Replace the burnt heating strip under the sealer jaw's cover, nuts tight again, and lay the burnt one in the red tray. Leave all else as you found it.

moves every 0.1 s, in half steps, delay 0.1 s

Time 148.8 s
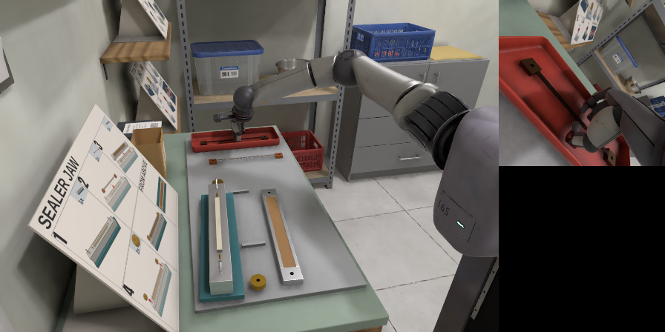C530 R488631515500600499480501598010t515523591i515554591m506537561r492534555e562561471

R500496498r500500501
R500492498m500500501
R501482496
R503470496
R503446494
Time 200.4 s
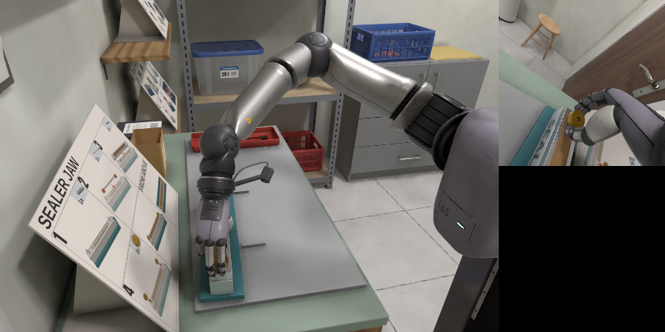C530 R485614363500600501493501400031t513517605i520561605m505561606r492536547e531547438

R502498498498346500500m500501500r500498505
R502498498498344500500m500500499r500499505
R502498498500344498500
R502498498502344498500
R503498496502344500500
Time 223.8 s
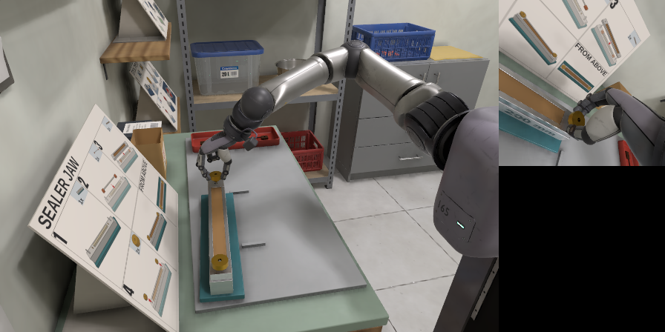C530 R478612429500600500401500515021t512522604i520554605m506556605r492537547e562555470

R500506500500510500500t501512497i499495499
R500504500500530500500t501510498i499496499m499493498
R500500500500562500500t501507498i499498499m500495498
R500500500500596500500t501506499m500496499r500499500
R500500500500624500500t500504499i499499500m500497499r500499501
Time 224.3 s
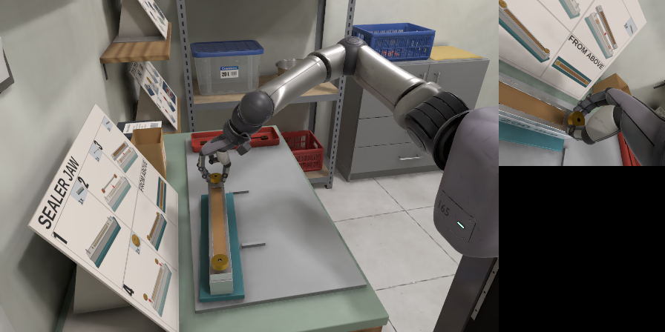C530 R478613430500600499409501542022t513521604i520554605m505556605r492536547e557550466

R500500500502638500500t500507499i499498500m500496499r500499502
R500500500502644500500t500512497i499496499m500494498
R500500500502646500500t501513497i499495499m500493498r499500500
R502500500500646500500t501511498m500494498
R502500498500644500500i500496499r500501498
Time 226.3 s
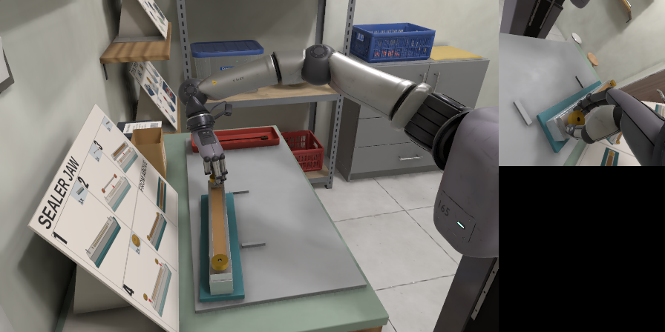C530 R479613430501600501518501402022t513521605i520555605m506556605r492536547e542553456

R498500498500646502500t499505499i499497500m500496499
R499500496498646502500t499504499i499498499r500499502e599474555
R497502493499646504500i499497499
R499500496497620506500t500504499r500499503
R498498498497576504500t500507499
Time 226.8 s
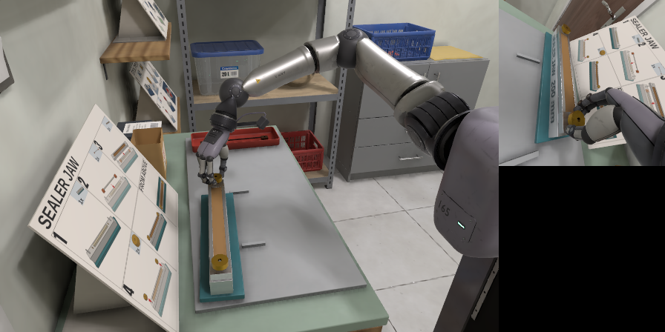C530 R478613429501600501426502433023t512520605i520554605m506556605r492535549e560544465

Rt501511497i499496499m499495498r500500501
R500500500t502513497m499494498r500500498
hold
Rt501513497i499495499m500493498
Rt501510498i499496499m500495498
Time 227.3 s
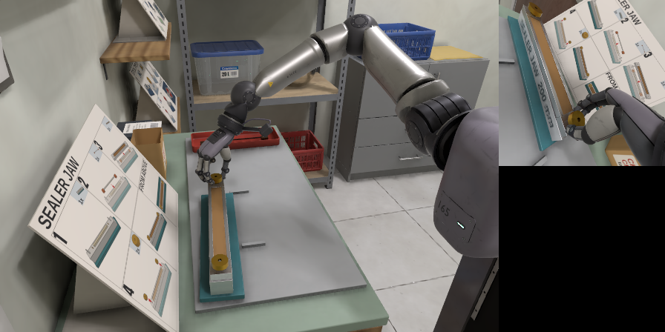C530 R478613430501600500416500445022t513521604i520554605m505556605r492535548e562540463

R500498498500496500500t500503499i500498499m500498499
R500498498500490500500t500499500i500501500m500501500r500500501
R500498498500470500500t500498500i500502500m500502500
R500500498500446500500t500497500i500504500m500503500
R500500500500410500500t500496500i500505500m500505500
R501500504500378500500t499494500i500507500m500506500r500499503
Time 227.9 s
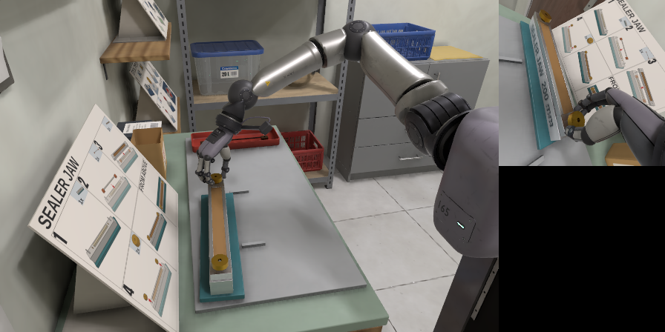C530 R478613429501600500429501430028t513518605i520557605m505559605r492535549e560548466

R502498502500356500500r500499504
R500496498498346502500t500498500r500499505e396532437
R501496494498344502500
R501500496496344499500t500501500i500501500r500500503
R502500498498344500500
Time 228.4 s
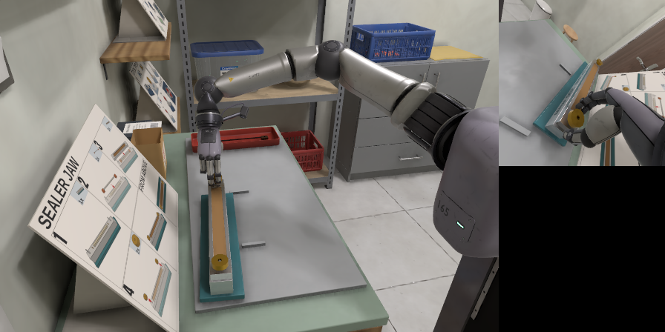C530 R478613430500600501522501402038t513514605i520563605m505564605r492534554e540555454

R503500496498344498500
R503498496500344498500
R503498496502344498500
R500496498502346500500
R500496500504344501500e494456461
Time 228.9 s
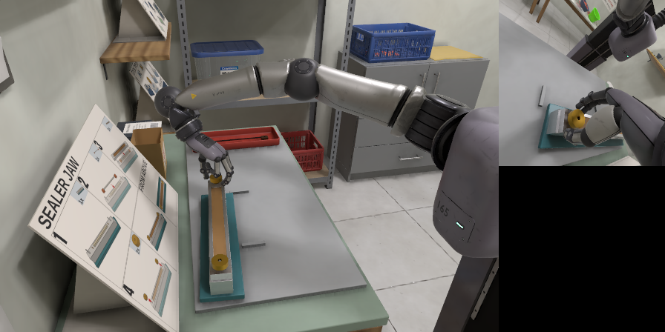C530 R478613430500600499597500476037t513514605i520564605m505564605r492534555e526557435

R500494502502344500500
R500494500502344500500
R500496500502346500500
R500498498502346500500
R502498498500346500500
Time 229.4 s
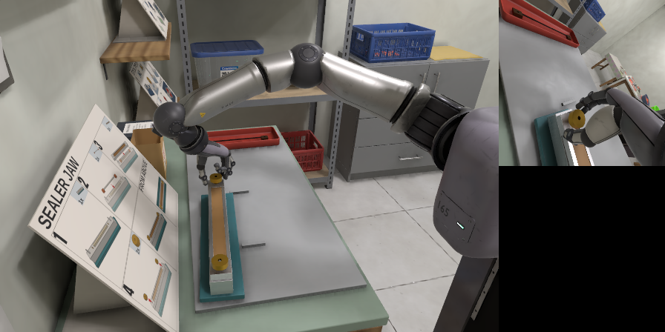C530 R478613430500600500565500576037t513514605i520564605m505564605r492534555e530546436

R503496496500344500500
R503496496500344500500
R503498494500346500500
R503498494500346500500
R503498494500346500500
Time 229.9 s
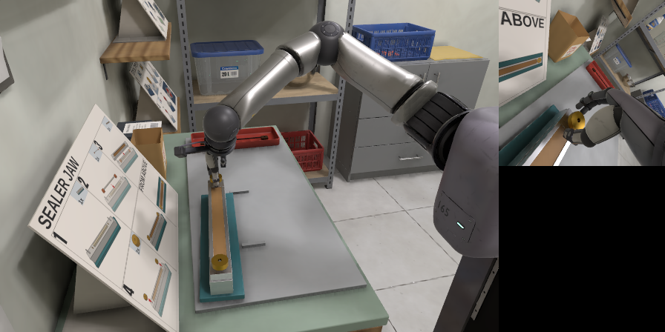C530 R478613430500600500462500592037t513514605i520564605m505564605r492534555e545541453

R505498495500346500500e602566606
R505498495500354502500
R503498496502394502500
R500498498501442504500
R500500498502478502500
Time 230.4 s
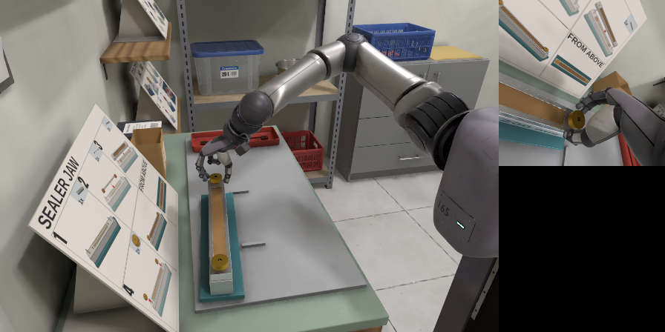C530 R478613430500600500402500520037t513514605i520564605m505564605r492534555e561553469

hold
hold
hold
R500498500498504498500t500505500i500496500m500495500
R500498498498506498500
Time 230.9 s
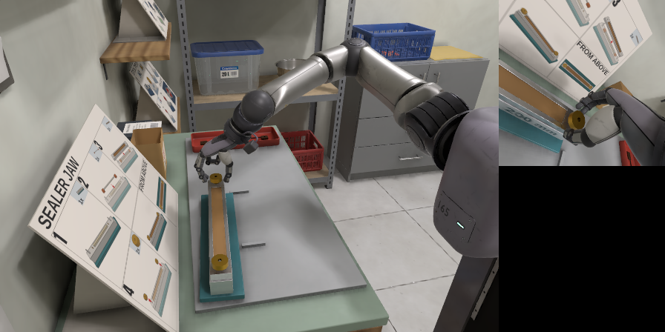C530 R478613430500600500401500515037t513514605i520564605m505564605r492534555e562554469

R500498498500508498500t500505500i500496500m500495500
R500498498500512500500t500505500i500496500m500495500
R500498498500522500500t500504500i500496500
R500498498500540500500t500501500i500500501m500499500
R500500500500578500500t501508498i500498499m500496498r500500499
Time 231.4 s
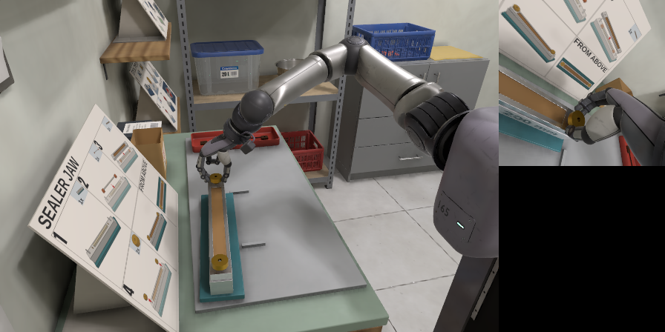C530 R478613430500600499403501524025t512520605i520557605m505558606r492534555e560551467

R500500500500614500500t502516495i499494498m499492496r500500497
R498498500502642500500t502520493i499491497m499489495e406442408
R498498498502654500500m499490496
R498498500502656500500t501520494i499492498m500489497r500500498
R500498500502656500500r500500498
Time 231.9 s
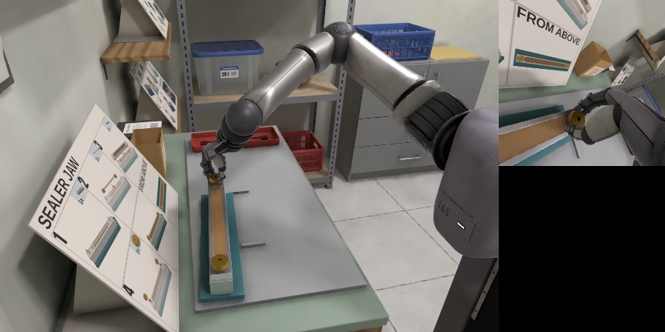C530 R478613430501600499455501589021t513522604i520556604m505557604r492534553e543541451

R502496500502656500500r500500498
R502498498502658500500r500500498
R502498498502658500500t502519494i499495499m499490496r500500498
R502498498500658500500t502518495r500501498e453546445
R502498498500656500500t502517495i499495499m500491496r500501498
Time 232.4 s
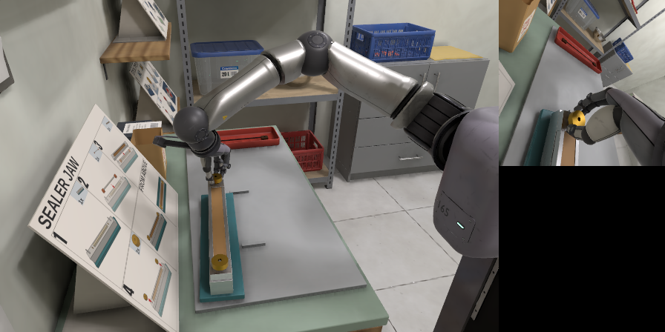C530 R478613430500600500561500580021t512522604i520556605m505557605r492534549e529547435

R502498498500656502500t502516496
R502498498500654500500t501514496i499495499r500501498
R504498499500656500500
R502498498500656500500
R503498496500656500500
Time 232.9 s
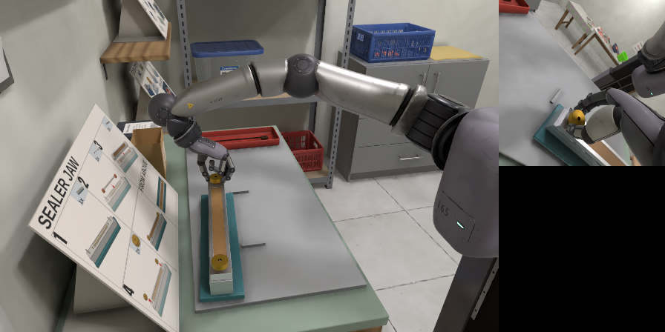C530 R478613430499600500598501481022t513523604i520557605m506557605r492536547e527556436

R503500496500656500500t500510498i500496499m499492498e562500602
R503500496500656500500t501513496i499495498m499491497e586506621
R503498496500658500500t501516495i499493498m499490496
R500498498498658500500t501519494m499489496
R501498496498658500500t501519494i499492498
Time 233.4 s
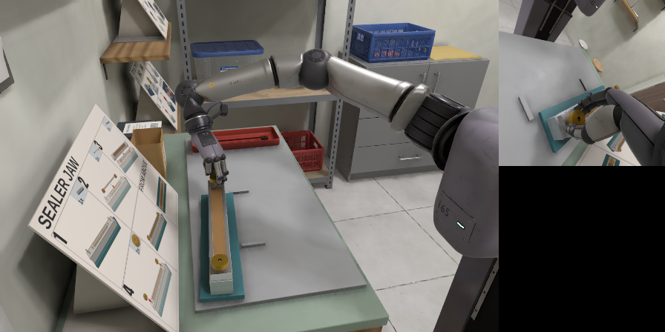C530 R478613430500600502537502407022t513522604i520556605m505557605r492536547e539556453

R501498496498654502500
R501498496500642502500m500488496e602526565
R499498496497630504500
R499498496497608504500
R499498496497570504500
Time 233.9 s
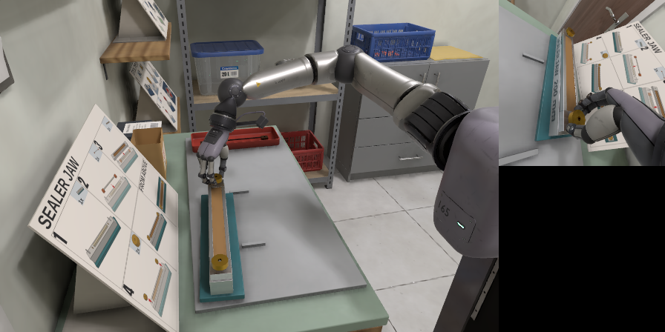C530 R478613430501600501430502428021t513523604i520556605m505557605r492536547e563560471

R499498496
Rt500517495i499494499m500490496
Rt499511497i500497499m500493497
hold
Rt499511497
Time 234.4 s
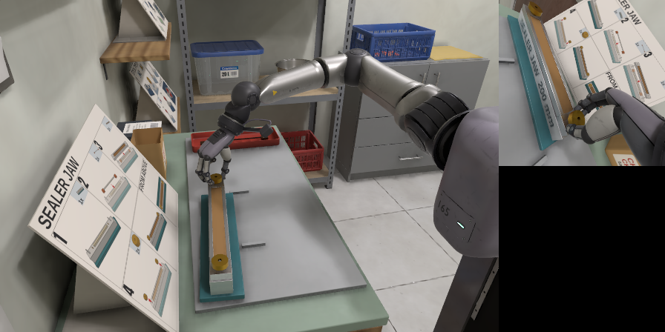C530 R478613430500600500416500445022t513522604i520556605m505557605r492536547e565561472

R500498498500496500500t500505499i499499500m500497499
R500498498500492500500t501500500i500501500m500501500
R500498498500474498500t500499500i500502500m500502500
R500500498502452498500t500498500i500503500m500503500
R502500500502420498500t500497500i500504500m500504500
R502500500500392500500t499494500i500506501m500506500r500499503e440488469
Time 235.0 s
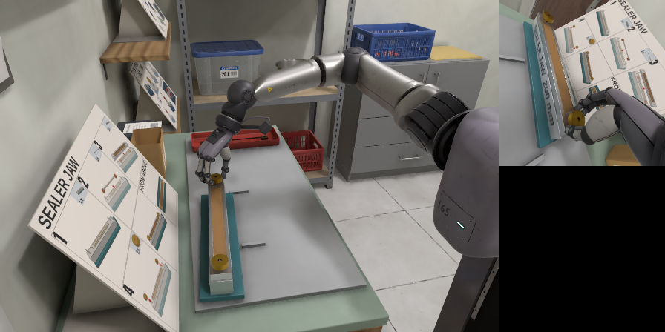C530 R478613430501600501431502427028t513519605i520559605m505560605r492536547e562559470

R500498500498368500500r500498505
R500498498498354502500t499497500r500498506
R499496496496348501500r500499505
R499498494498344502500r500500504
R501498494498344500500
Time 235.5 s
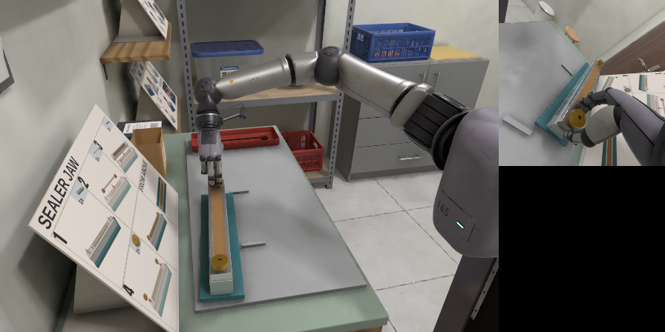C530 R478613430500600501523501403037t513514605i520563606m505564605r492534554e542557457

R501498496500344500500
R502498498500344500500r500500501
R502496500500344498500
R502496500502344498500
R500496500504346501500e485462451
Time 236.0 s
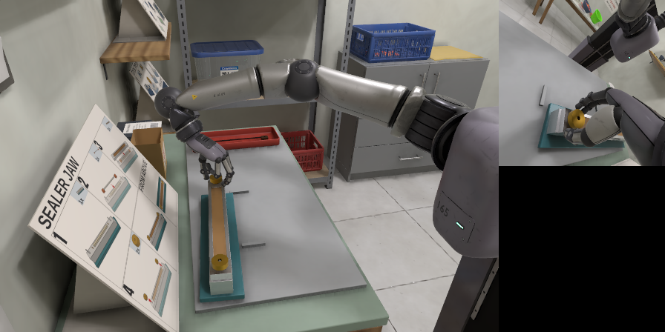C530 R478614430499600499597500478037t512514605i520563606m505565605r492534555e527559437

R498496500504344501500e503434464
R500496500502344500500e515420480
R502496502502344500500
R502496500500346500500
R502496500500346500500
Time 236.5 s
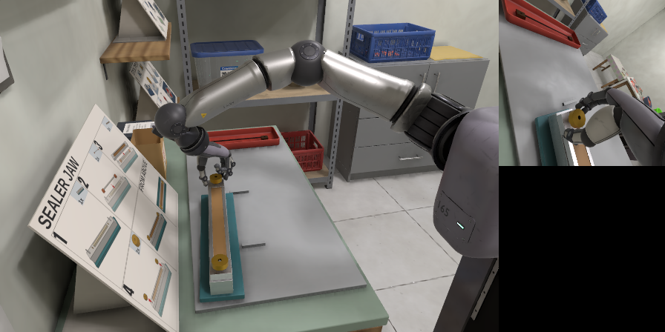C530 R478614430499600500572501570037t512514605i520563606m505565605r492534555e528548433

R501496496500346500500
R503498496502346500500
R503498494500346500500
R503498494500346500500
R503498494500344500500e594530608
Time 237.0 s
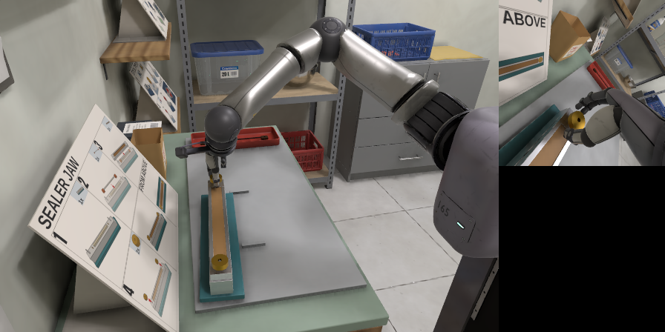C530 R478613430500600499460501592037t512514605i520563606m505565605r492534555e544539450

R503498494500344500500
R505498495500346502500e600582605
R503498496502376502500
R503498496501424504500
R498498498502466502500
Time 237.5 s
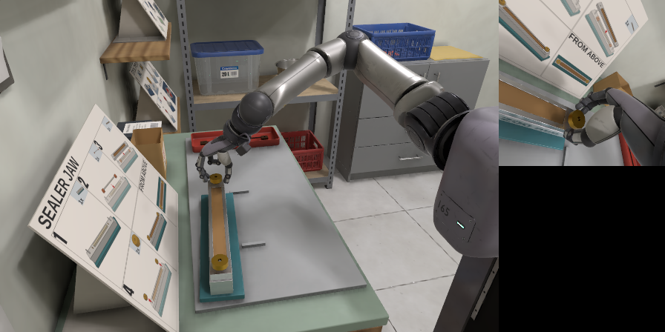C530 R478613430500600500402501520037t512514605i520563606m505565605r492534555e561551468

hold
hold
hold
R502500500500504500500t500505500i500494500m500495500
R502498498500506500500
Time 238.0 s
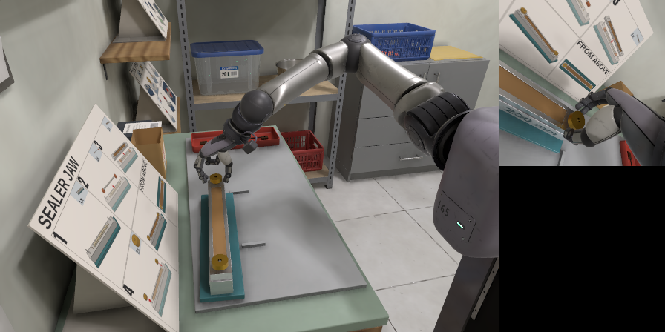C530 R478613430500600500401500515037t512515605i520563606m505564605r492534555e562552468

R502498498500508500500t500505500i500494500
R502498498500512500500t500505500i500496500m500495500
R502498498500522500500t500501500i500498500m501500500
R500500498500540500500t500507499i499495499m500497499r500500499
R500500498500578500500t501513497i499492498m500494498r500500497
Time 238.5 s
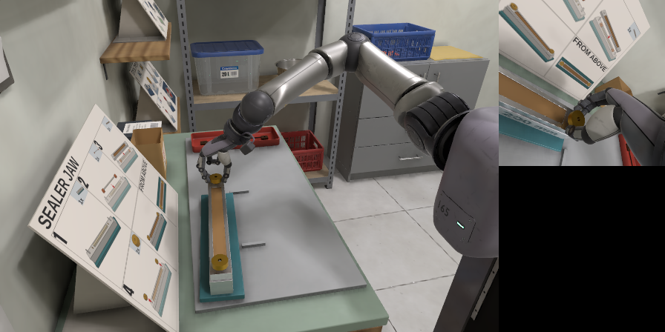C530 R478613430500600499404500528025t512520605i520557606m505559605r492534555e560549467

R500500500500616500500t501511497i499493498m500494498
R500498500502642500500t502512497i499493498
R500498500502652500500t502514496i499492498m500493498r500500498
R500498500502656500500t501516495i498491497r500500498
R500498500502656500500t501519494i498490497m499492497r500500498
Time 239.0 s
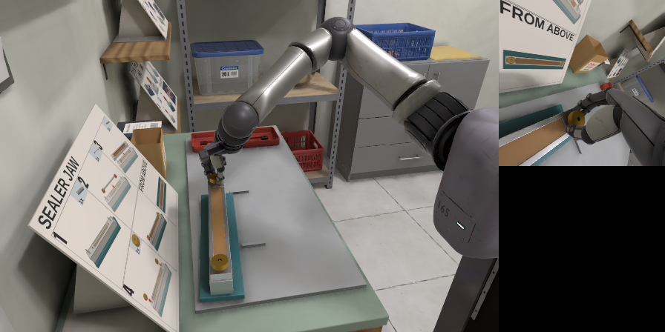C530 R478613430500600499465501594022t513521604i520555605m506557605r492534552e543539449

R502498498502656500500r500500498
R502498498502656500500t502519494r500500498
R504498499500656500500i499492498m500493498r500501498
R504498499500656500500
R504498499500656500500t502517495m500494498r500501498
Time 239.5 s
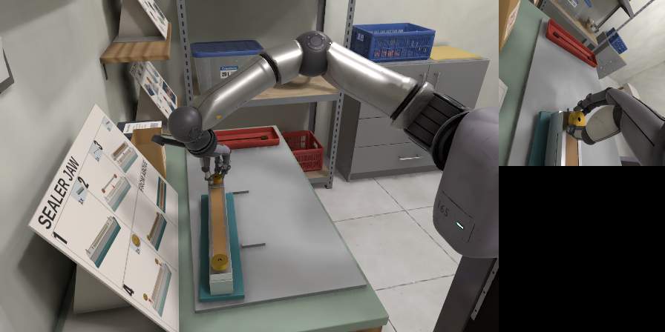C530 R478613430500600500561500579021t512522604i520555605m505557605r492534549e531544436

R504498499502656500500t502515496
R505498497502656500500t502513496i499493498m500494498r500501499
R505498497500654500500t502512497i499494498m500495498r500501499
R503498496500654502500t501511497
R502498498500656500500
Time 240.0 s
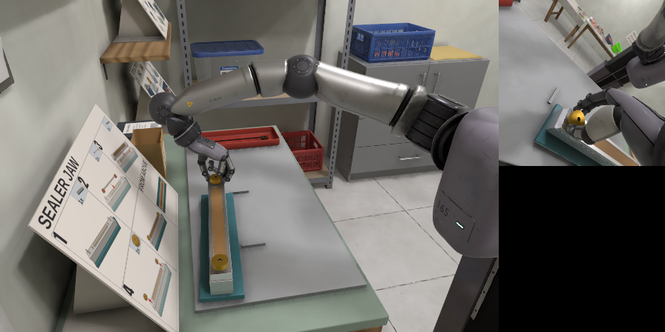C530 R478614430500600500595501470022t513522604i521555605m505557605r492536547e527556436

R502498498500656500500e562498602
R502498498500658500500t501513496i498493498
R503498496500658500500m500494498
R503498496500658500500t501516496i498491498m500493498
R501498496498656502500t501517495i498490497m500491497e618486594
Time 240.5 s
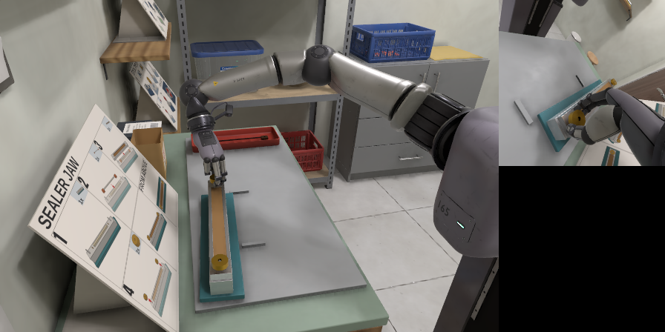C530 R479614430501600502515502401022t513523604i520556605m505558605r492536547e543553457

R501498496498656502500t502518494i498489497
R499500496498652502500
R499500494500644502500
R499498496497606504500t501517495
R501498496497562504500
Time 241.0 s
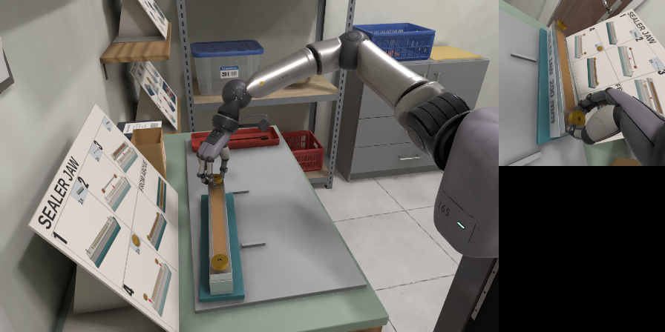C530 R478614430501600501423502437021t513522604i520555605m506557604r492536547e561546466

R500498498
Rt501512497i499494498m499495499
Rt502509498i500496499m499497499
Rt502508498
R500498500500498500500t501505499i500497499m500498499
R500498498500494500500t500501500i499499500m500499500
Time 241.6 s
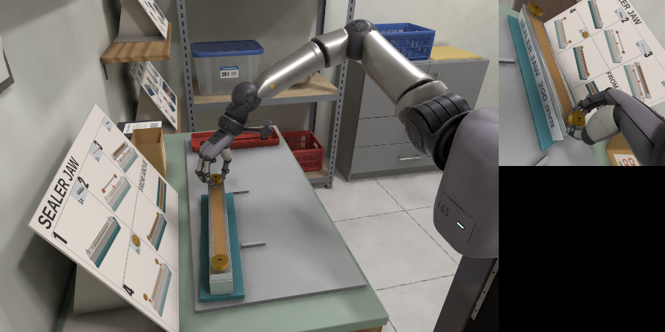C530 R478614430500600500416500445022t512522604i520555605m505558605r492536547e563543465

R500498498500484500500t499499500i499501500m501501500
R500500498502464500500t500498500i499502500m500502500
R502500500502436500500t500497500i500504500m500504500
R502500502500402498500t500494500i500507500m500506500r500499501
R502498502500376498500m500504500r500499504
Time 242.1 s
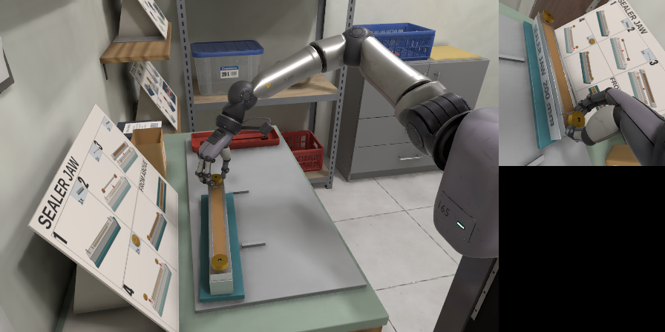C530 R478614430500600501431501427029t512518604i520558605m505561605r492536547e560551467

R500498500498356500500t500497500r500498505
R499496496498348502500i500502500r500498505e393522430
R501498494496344501500r500499505
R503500494498344500500t501500500
R503500496498344498500
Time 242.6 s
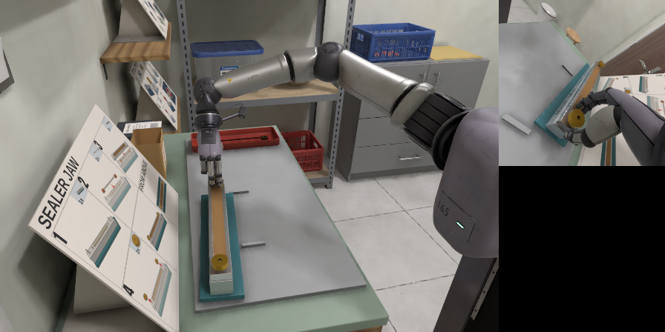C530 R478613430500600501515501401037t512514604i520564606m505564605r492533553e544555458

R503500496500344498500r500500501
R500498498500344498500r500500501
R502498498502344500500
R500496500502346500500
R500496500504344501500e495454465
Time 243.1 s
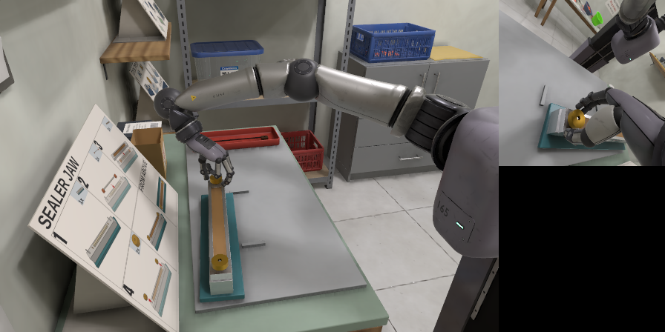C530 R478614430499600499598500480037t513514604i520564606m505564605r492534555e527557436

R500496500504344501500e511436481
R500496500502344500500
R502496500502346500500
R502496500500346500500
R502496498500346500500
